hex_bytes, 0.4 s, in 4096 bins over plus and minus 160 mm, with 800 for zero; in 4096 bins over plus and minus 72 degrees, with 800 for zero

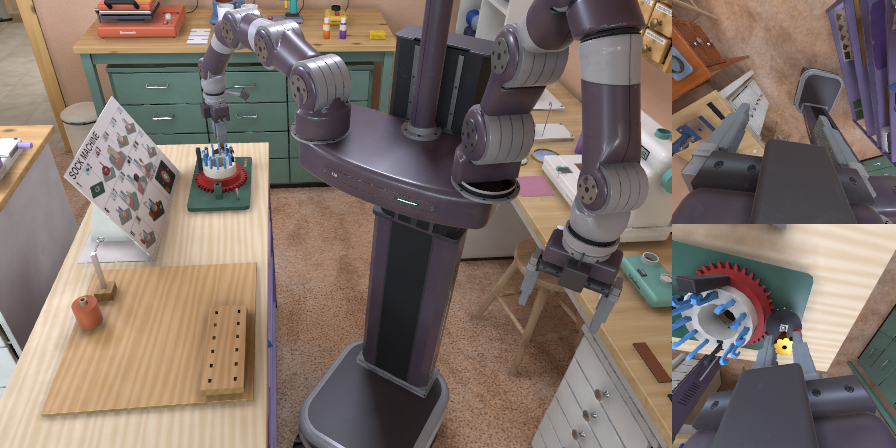R -341 806 1454, 0 100 0, -47 0 88, 25. L 359 583 546, 0 100 0, -85 0 53, 94. Base. Camera 1738, 2 62 79, 100 -3 0

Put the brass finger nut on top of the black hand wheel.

8037F184A7F6807800D62800800800800800800000800800800
